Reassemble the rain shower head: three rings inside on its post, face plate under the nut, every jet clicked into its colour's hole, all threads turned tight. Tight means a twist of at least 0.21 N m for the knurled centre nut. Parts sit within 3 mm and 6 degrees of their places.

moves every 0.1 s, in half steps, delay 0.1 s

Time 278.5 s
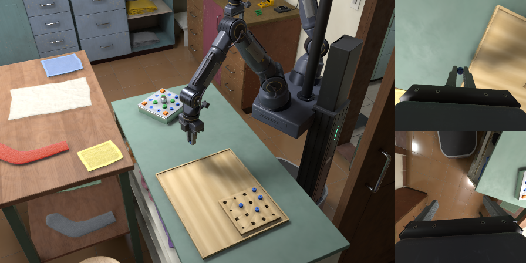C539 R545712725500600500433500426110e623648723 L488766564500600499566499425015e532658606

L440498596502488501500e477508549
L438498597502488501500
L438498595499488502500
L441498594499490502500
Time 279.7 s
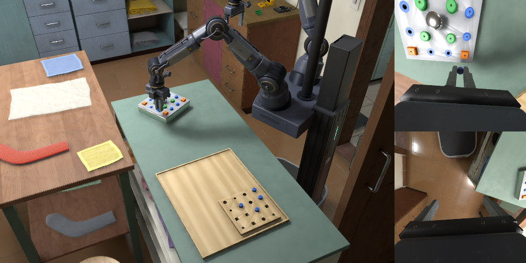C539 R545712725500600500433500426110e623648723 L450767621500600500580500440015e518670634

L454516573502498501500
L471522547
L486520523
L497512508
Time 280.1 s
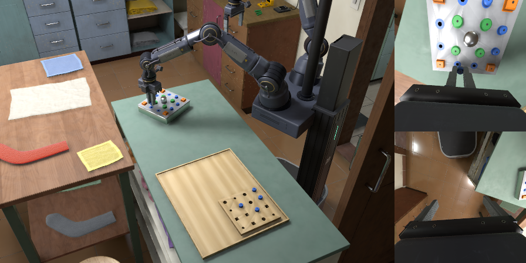C539 R544712725500600500433500426110e623648723 L440770637500600500580500440015e511681641

hold
hold
hold
hold
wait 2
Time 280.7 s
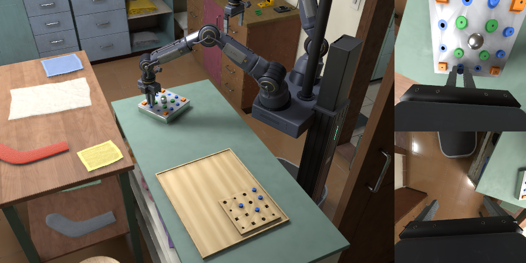C539 R545712725500600500433500426110e623648723 L439772637500600500580500440015e511681641

L503504499
L502510501
L502516501
L502518501
L503522499
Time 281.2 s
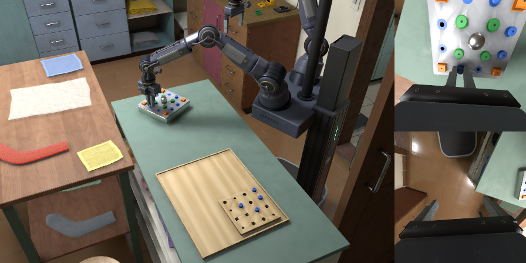C539 R545712725500600500433500426110e623648723 L439773637500600500580500440015e511682641

L503528499
L503532499
L503536499
hold
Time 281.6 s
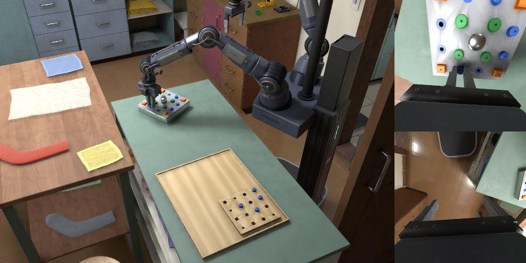C539 R545712725500600500433500426110e623648723 L439775637499600500580501440015e510683641

hold
hold
L503518499
L503510499
L503502499
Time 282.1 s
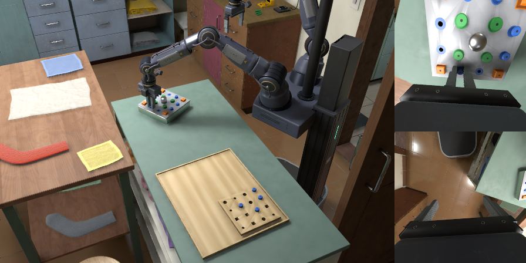C539 R545713725500600500433500426110e623648723 L439776637500600500580500440015e510684641

L503496499
L503494499
hold
hold
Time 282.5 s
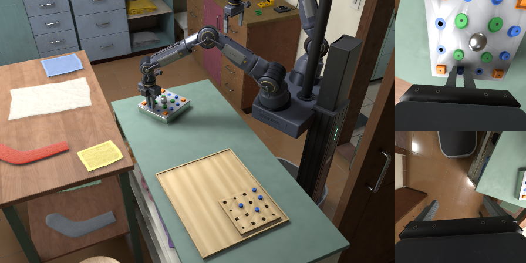C539 R544712725500600500433500426110e623648723 L439776637500600500580500440015e510683641

L502494501500500500511
hold
hold
hold
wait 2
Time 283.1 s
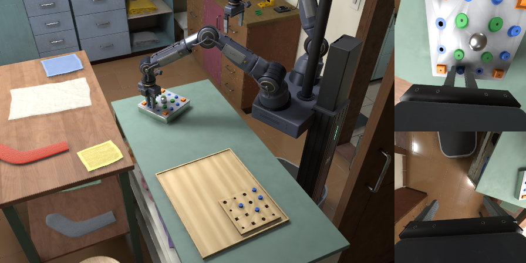C539 R545712725500600500433500426110e623648723 L439775637500600500580500440026e510683641

L504494499
L504484499
L503476499
L503476499
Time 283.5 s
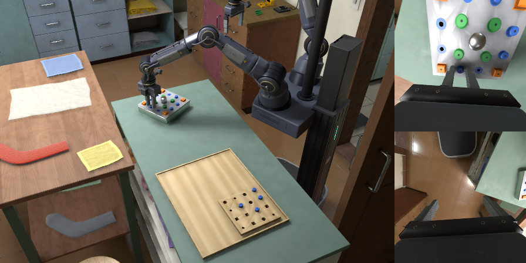C539 R545712725500600500433500426110e623648723 L439773637500600500580500440026e511682641

L502480501
hold
hold
hold
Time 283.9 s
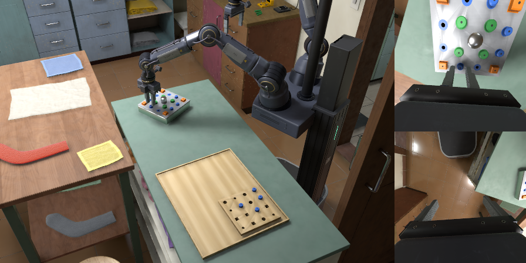C539 R545712725500600500433500426110e623648723 L439770637500600500580500440026e511681641

L504498499500500500474
hold
hold
hold
L502498501
